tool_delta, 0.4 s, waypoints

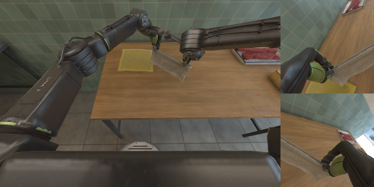R 241 370 434, 8 99 13, 67 -15 72, 1, tips 12 34 125, 24 48 125, 6 51 126, -10 43 56, -22 42 51. L 99 373 571, 12 99 7, -68 13 -72, 1, tips 19 -33 125, 25 -49 125, 6 -49 125, -10 -43 56, -22 -42 51. Base. Head 0 57. Camera 541, 0 84 54, 100 0 0

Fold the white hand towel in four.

R499506502499499503499t505522492i497490496m499491495r499500500l500500500 L498489503501500502499t498479493i496509497m499507496r500500500l501501501 B500500500
